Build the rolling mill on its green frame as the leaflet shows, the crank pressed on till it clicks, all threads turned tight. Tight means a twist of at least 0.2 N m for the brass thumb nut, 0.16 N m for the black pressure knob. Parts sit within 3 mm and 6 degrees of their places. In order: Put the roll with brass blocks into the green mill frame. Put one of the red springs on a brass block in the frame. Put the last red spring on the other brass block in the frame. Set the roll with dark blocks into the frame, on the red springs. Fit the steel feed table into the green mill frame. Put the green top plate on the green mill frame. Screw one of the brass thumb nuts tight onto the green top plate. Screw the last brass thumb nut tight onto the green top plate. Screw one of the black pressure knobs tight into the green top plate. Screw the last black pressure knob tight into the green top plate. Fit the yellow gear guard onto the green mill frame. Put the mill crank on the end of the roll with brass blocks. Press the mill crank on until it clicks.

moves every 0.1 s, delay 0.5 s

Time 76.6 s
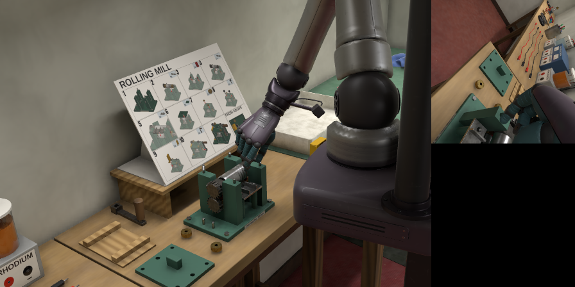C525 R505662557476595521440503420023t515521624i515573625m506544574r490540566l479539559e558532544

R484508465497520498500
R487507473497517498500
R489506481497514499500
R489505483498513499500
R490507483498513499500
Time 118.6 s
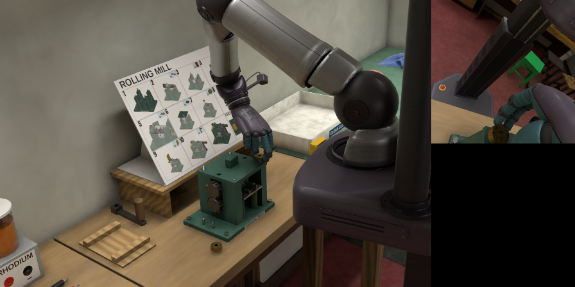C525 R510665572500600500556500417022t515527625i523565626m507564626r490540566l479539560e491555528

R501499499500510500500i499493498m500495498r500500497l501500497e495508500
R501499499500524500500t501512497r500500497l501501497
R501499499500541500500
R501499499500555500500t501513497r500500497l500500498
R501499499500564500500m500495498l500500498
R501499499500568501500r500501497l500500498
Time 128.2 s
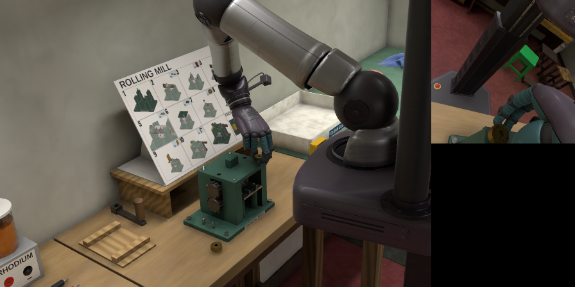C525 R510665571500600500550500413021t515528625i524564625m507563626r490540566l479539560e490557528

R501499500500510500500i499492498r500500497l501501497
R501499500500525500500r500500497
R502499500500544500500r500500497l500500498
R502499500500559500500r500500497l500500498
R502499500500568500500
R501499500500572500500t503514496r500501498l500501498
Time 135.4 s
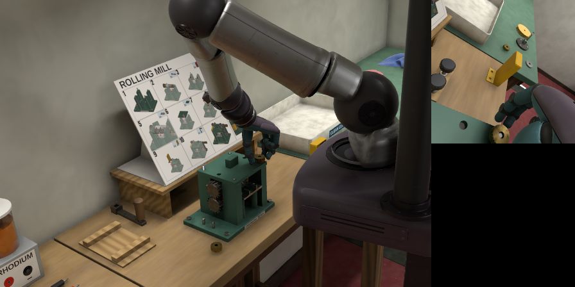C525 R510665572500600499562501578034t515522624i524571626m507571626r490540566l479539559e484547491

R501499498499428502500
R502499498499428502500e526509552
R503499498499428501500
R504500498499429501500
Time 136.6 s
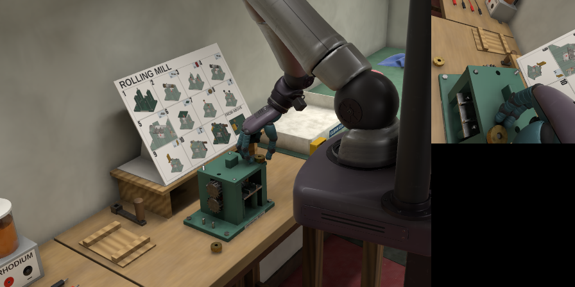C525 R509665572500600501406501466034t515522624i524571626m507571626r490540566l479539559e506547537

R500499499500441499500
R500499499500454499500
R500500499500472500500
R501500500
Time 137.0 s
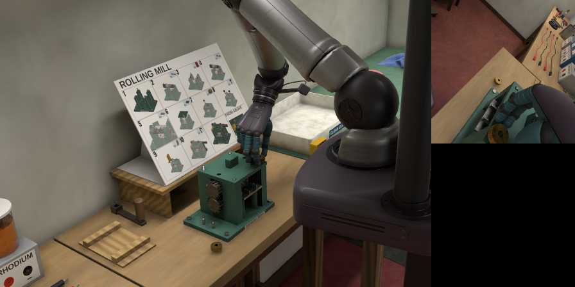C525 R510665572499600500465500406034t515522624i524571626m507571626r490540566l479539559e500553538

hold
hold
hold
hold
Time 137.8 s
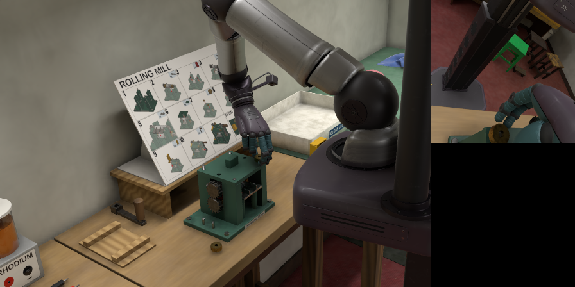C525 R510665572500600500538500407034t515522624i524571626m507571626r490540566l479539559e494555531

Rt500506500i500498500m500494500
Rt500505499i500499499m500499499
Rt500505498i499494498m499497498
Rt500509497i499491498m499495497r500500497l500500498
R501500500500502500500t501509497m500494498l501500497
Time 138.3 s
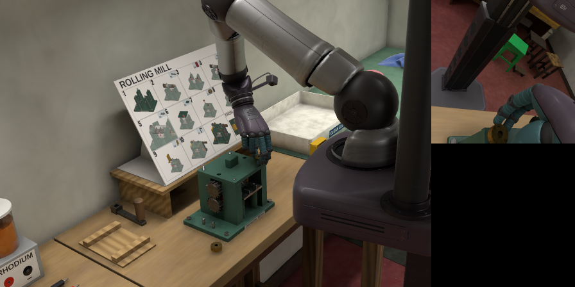C525 R510665571500600500537500407022t515527625i524565626m507564626r490540566l479539559e494555531

R501499500500514500500t501510497r500500497
R501499500500529500500i498492497r500500497l501501497
R502500500500547500500t501511497i498491497r500500497
R502500500500559500500r500500497l500500498
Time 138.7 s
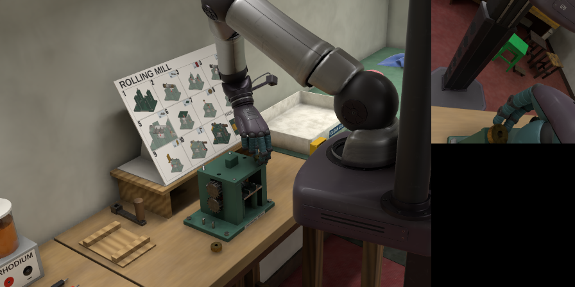C525 R509665572500600500537500407019t515529624i524564626m506563625r490540565l479539559e494555531

R502499500500566500500t503513497m499494498r500500497l500500498
R502499500500569501500t504514496i498491497l500500498
R502499500500570501500r500501498l500501498
R501499499500570501500l500501498
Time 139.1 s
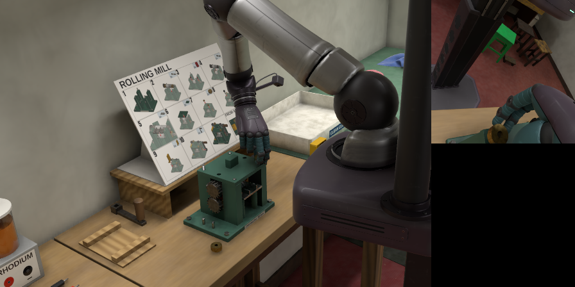C525 R510665571500600500509500400018t514529624i524563626m507562625r490540561l479540555e496555534

R501499499500570500500r499501498
R501499499500570500500
R501499498500569500500
R501499498501569500500r500502499l500501499
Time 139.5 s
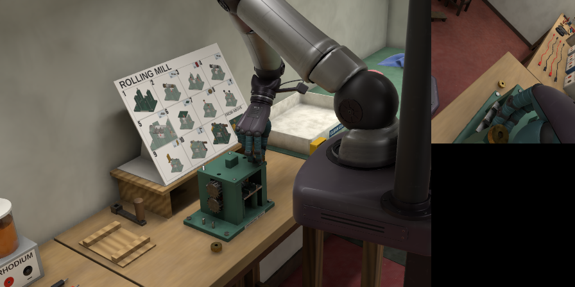C525 R510665572500600500434500424018t514529624i524563626m506562625r491540558l479540553e503551539

R501499498501569500500e494479467
R501499498500569500500
R501499498500569500500e479488453
R500499498500569500500
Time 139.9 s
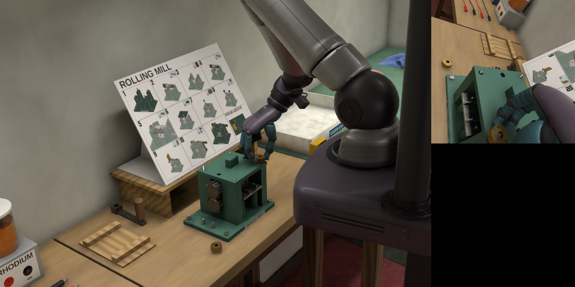C525 R510666572500600500400500499018t515529624i524563625m506561625r490541557l479541551e507543535

R500499498501570499500
R500499498501570499500
R500499498500570499500
R499499498500569500500
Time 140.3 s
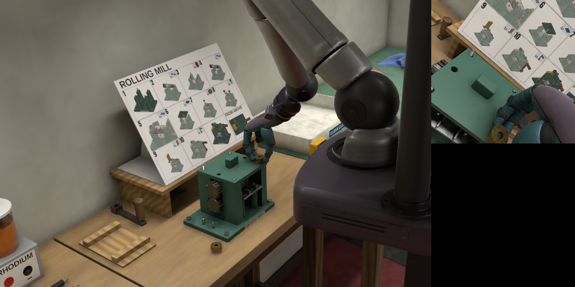C525 R510666572500600500432500573018t515529624i524563625m506561625r490543556l478542551e504537523

R498499498500569500500e459543448
R498499499501569500500
R498499499501569500500
R499499500500569500500
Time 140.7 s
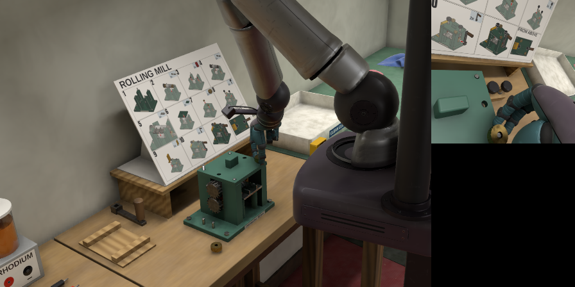C525 R510666572500600500510500600018t515529624i524563625m506561625r490543556l478542551e492540501

R499499501499569500500
R500499501499569500500i498489497
R500499501499569500500
R500499501499569500500
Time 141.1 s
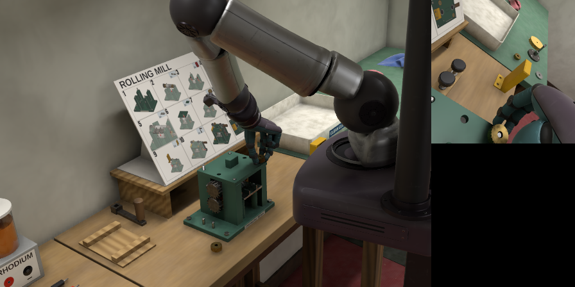C525 R510666571500600500581500559018t515529624i524563626m506561625r490543556l478542551e479555487

R501499502499569500500
R501499502499567501500
R501498501499558501500
R501498501499547501500
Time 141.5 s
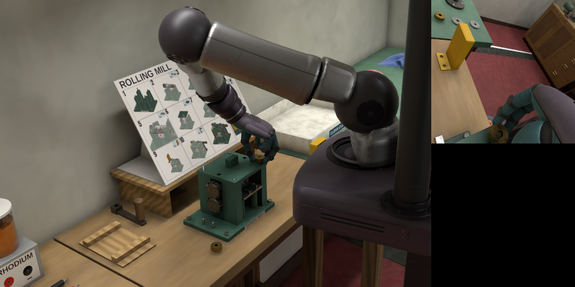C525 R510666571500600501598500480018t515530624i525564626m506562625r490543556l478542551e474567499

R502499501500539501500
R502499500500533500500t503509498i498490497m501497498
R502499500500523500500
Rt504510497m500496498
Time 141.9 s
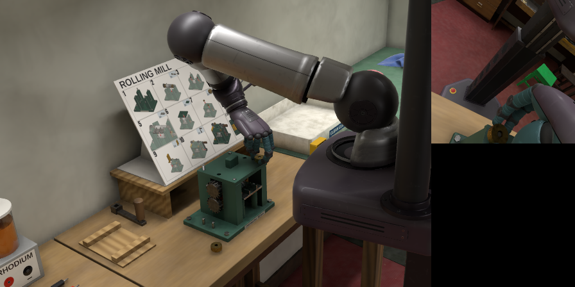C525 R509666571500600500554500416018t514530624i525564626m506562625r490543556l478542551e478570518

Rt504510498i498491498m500497499
Rt504511497i498490497m500496499
Rt504509498i498491497
Rt503507498i498493498m500497499
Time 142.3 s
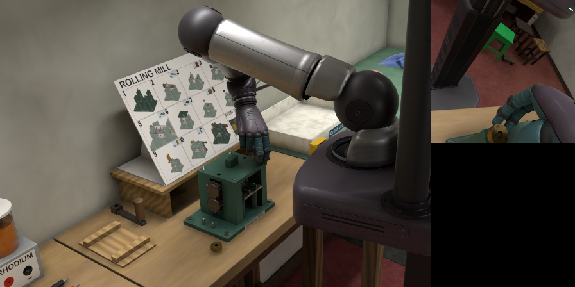C525 R509666571501600500515500401018t514529624i525563626m507562625r490543556l478542551e482570526

Rt501502500i499498500m500499500
Rt500499500i500501500m500501500
Rt500497500i500503500m500504500
R501499500t500495500i500505500m500505500
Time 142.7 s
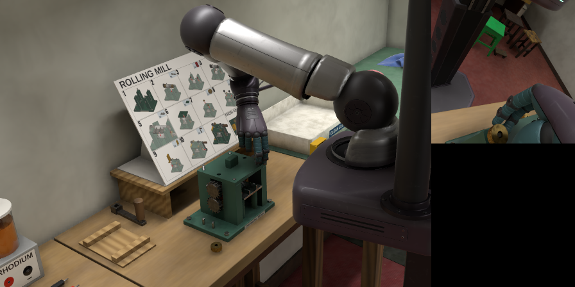C525 R509666571500600500512500401018t514529624i525563626m507562625r490543556l478542551e482570526

R501499500t501493500i500509499m500509499r500500503l500499503
Rt501496500i500506499m500506500r500499504
Ri499502499r500498507l501498506
R501500499500498500500r500499504l500499503
R501500499500488501500r500500504
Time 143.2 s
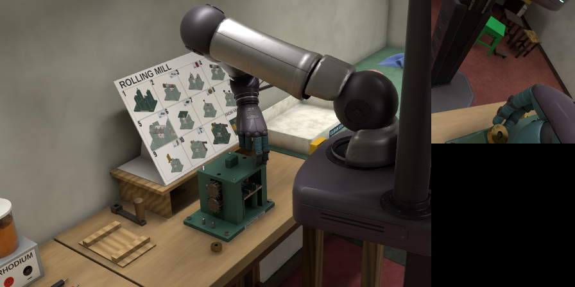C525 R510665572500600500512500401023t514527624i524566626m507565625r490543556l478542551e482570526

R501500499500475501500r500500502l500500502
R500499499500460500500r500500502e487502475
R500499499501449500500r500500502
R500499499501442500500l501500502
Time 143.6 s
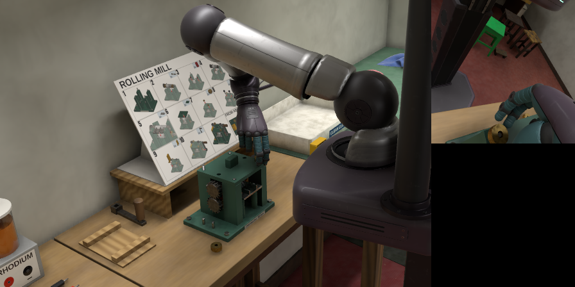C525 R510665572500600500512500401035t515522624i524572625m507572625r490541562l478540555e482570526

R501499499500440500500r500499501
R501499499500439499500
R501499500500439499500e492490449
R501499499500439499500
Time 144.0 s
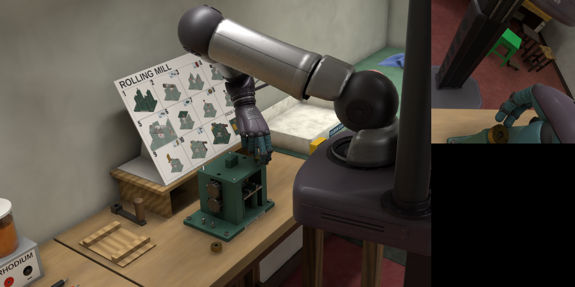C525 R510665572500600500544500410034t515522624i523572625m507572625r490541564l478539558e479570519

R501499499500441500500
R501499499501448500500
R501500500501458500500
R501500500501473500500
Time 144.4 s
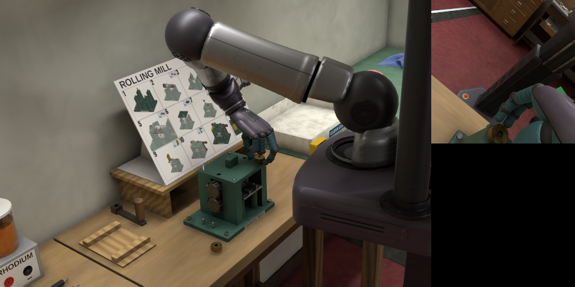C525 R510665571499600500592500461034t515522624i523572625m507572625r490540566l479539559e475566503

hold
hold
hold
hold
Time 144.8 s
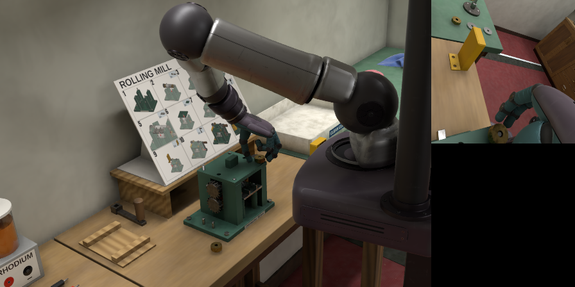C525 R509665571500600500596500528034t515522624i523572625m507572625r490540566l479539559e477560490

hold
hold
R502500500
hold
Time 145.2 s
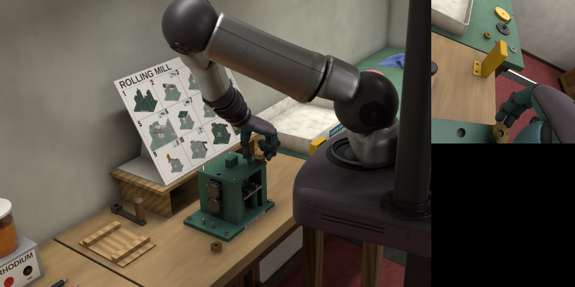C525 R509665571500600500590500544034t515522624i523572625m507572625r490540566l479539559e477558488

hold
Rt500505500i500496500m500495500
hold
Ri500496500m500495500
Rt500504500i500496500m500495500
Ri500496500m500495500
Rt500504500i500496500m500500499
Rt500501500i500501500m500500499
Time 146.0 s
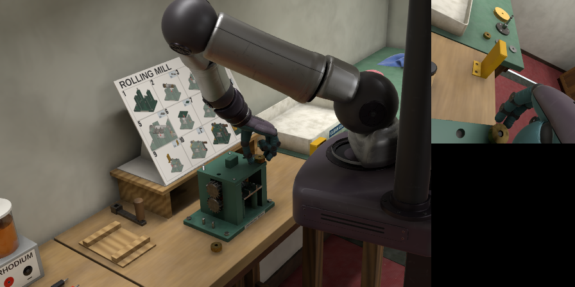C525 R509665571500600500590500544028t515525624i523569625m507568625r490540566l479539559e477558488

R501500500t501513496i499495498m499492497r500500499l500500499
Rt503525491i498488496m499485495r500500497l500500497
Ri498487496
R502500500500505500500t502524491m499486494r500500497
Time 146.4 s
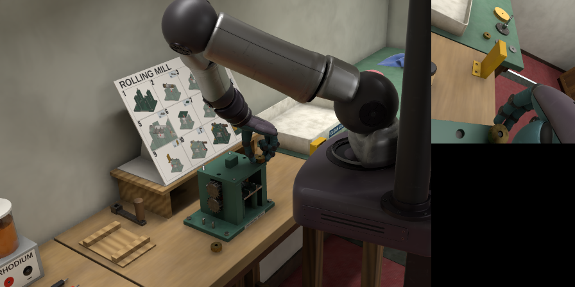C525 R510665571500600500590500544022t515529624i524565625m507566625r490540566l479539559e477558488

R502499501500515500500r500500497l501501498
R502499501500525500500l501501498
R502499501500530500500t503526490i499488496m500487495r500500497l501501498
R502500500500531500500t506529488i498486496m500485494r500500497l500500498
R502499500499531500500t508532486i497485495m500483493l500500498
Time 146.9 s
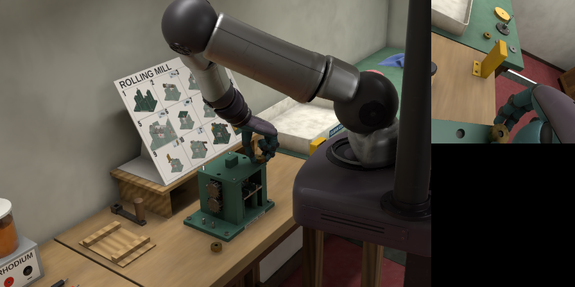C525 R510665571500600500590500544018t515531624i523564625m506564625r490540563l479539557e477559488

R502499499499532500500t510534485m500482492r500501498l500500498
R502499499499532500500t513533484i497485494l500501498
R501499500500532501500t514534484r500501498
R501499500500532501500
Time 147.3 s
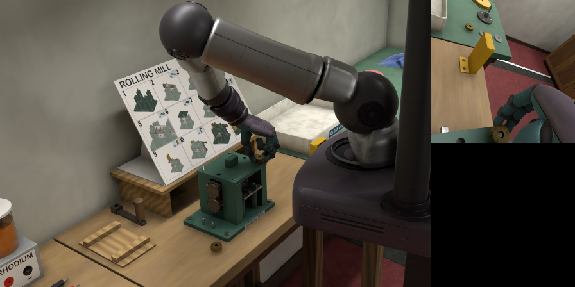C525 R509666572500600501599500517016t511531623i524563624m505563625r490540560l479541554e475563493

R501499501500526501500t517533485r499501499
R501499501500516500500
Rt519532485i496484494r499502499
hold
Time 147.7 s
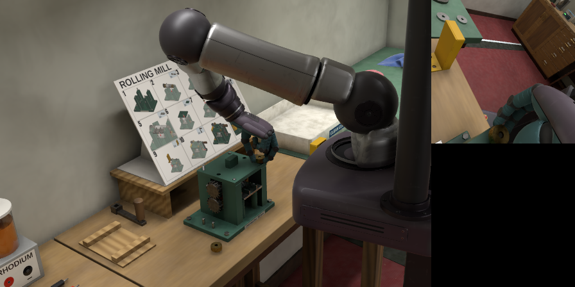C525 R510666572501600500598499479014t507533623i524562624m506563625r491541558l479541552e475567501

Rt521531485i495483493
hold
Rt512517495i497491497m500492497
Rt500501500i501500500m500500501
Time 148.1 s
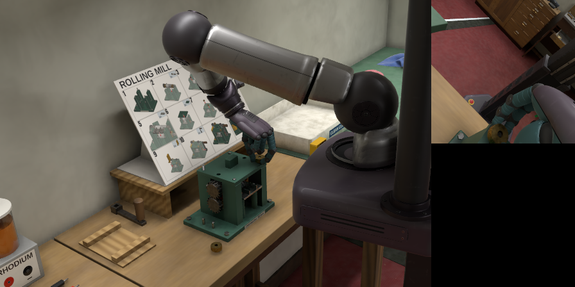C525 R510666571501600500589499454011t506535622i526562624m506561625r490542556l478541551e475569507

Rt500498500i501502500m500502500
Rt501496500i501504500m500504500
Rt504490500i500509500m500509499r500499502l500499502
Rt508489501i498510500m500510499r501497503l501497503
Rt509491502i498505501m501507500r500498506l500498505
Rt506497502m501502501r500499504l500499503
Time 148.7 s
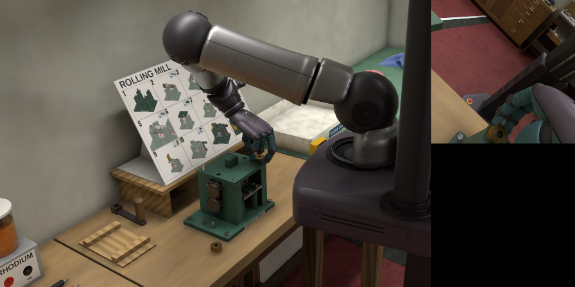C525 R510665571501600500588499453015t504533622i526563625m506562626r490543556l478541551e475569507

Rt503500501l500500502
Ri499499500m500499500r500500502l501500502
Rr500500502
Rr500500502
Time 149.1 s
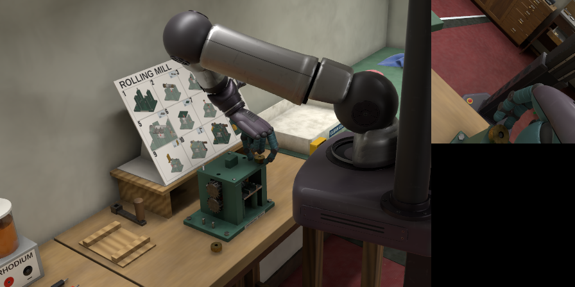C525 R510665572500600500588500453035t512522623i525573625m506572624r490540559l479539554e475569507

Rr500500502l500500502
Rr500500502
Rr500500502
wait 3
R501500499500486500500
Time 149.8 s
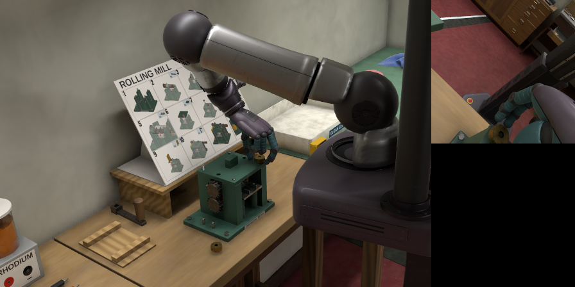C525 R510665572500600500588500453035t514522624i524572626m506572625r490540565l478539559e475568507

R501500499500471501500
R500500499500453501500
R501499499500442500500
R501499499500435500500
R501499499500432500500
R501499499501431500500
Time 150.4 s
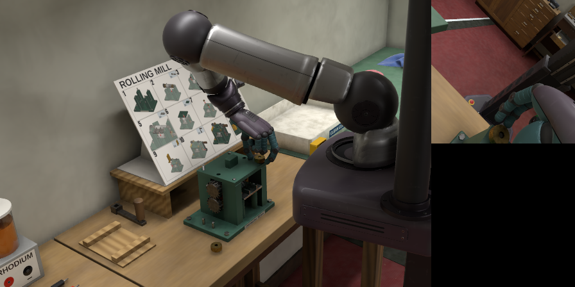C525 R510666572500600500594500466035t514522624i524572626m506572625r490540566l478539559e475567504

R501499500501431500500
R501500500501431500500
R502500500501433500500
R501499499501440500500
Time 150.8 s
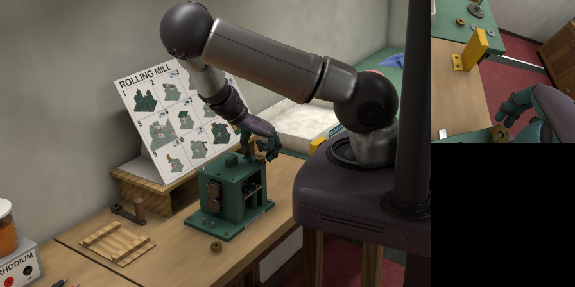C525 R510666571499600499593501537035t514522624i524572626m506572625r490540566l478539559e477559490

R500499499501451501500
R499499499500469501500
R500499499
R500499499500496501500
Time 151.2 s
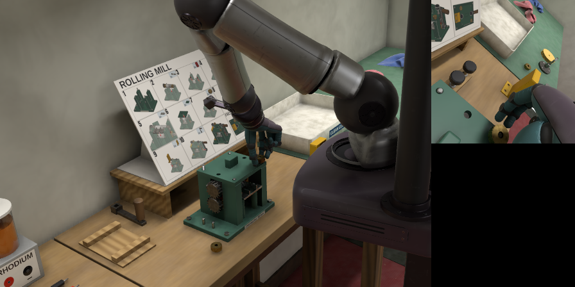C525 R510666572501600499536501593035t514522624i524572626m506572625r490540566l478539559e487544494

R501499499
hold
Rt501505500i500494500m500495500
hold
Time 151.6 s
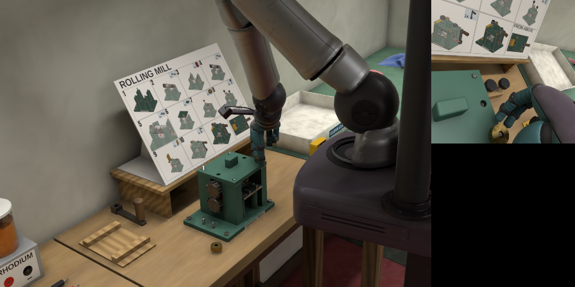C525 R510666571501600500492500600035t514522624i524572626m506572625r490540566l478539559e496537506

Rt500505500i500494500m500495500
Rt500504500i500494500m500495500
Rt500504500i500497500m500495500
Rt500504500i500500499m499500500
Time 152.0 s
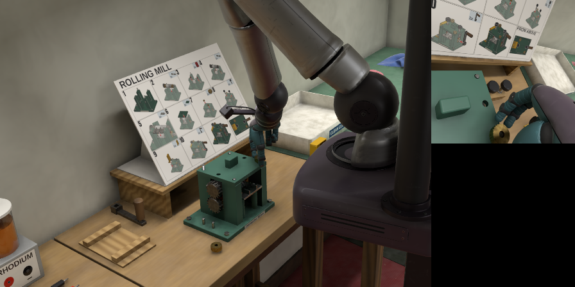C525 R510665571500600500491500600033t515523624i524570626m506571625r490540566l478539559e496537506

Rt500506499i499495499m500497499
Rt502519494i498488497m500491496r500500498l501501498
R501500500500501500500t503526490i497483495m500486494r500500497
R502500500500510500500l501500497
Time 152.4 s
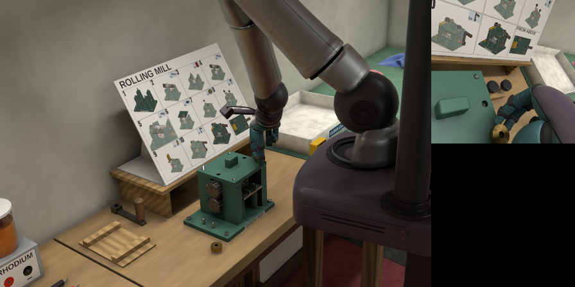C525 R510665571500600500492500600021t515528625i524565626m506565626r490540566l478539559e496537506

R502500500500520500500t503525490i498483494r500500497l500500498
R501499500500527500500m499487495r500500497l500500498
R501499500500530500500t505529488i497483494m499485494l500500498
R501499500500531500500t508532486i496482493m498484493r500500497l501501498
R502500500500531500500t510536483i495481492m498481491l501501498
R502500500500531500500t513535484i496482493r500501497l500501498
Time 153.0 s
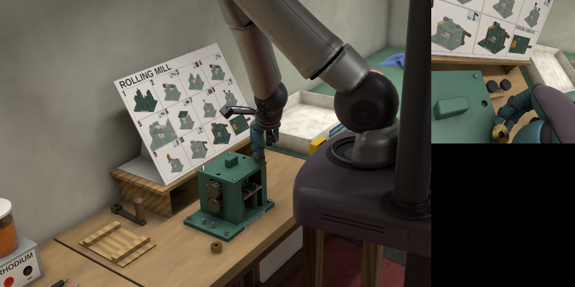C525 R510666571500600500498500600018t514531624i524563626m507564625r490540563l479539557e494538503

R503499499500531499500t515536483l500500498e481524480
R504499499499532499500l500501498
R505499499499530499500i496486494m500478490r500501499
R504499499500521500500t513534484i495485493l500501499
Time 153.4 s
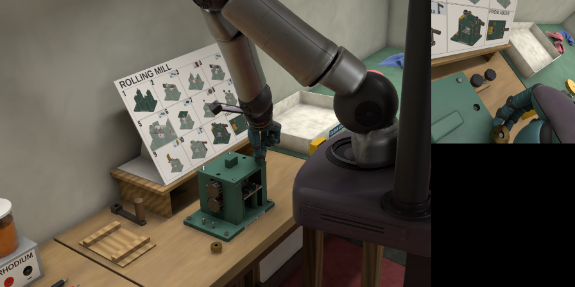C525 R509666571500600500532500595016t508531623i525560625m506564625r490540560l479540554e487545493

R504499499500511500500
Rt517534484i496484493m498478489r499501499
hold
hold
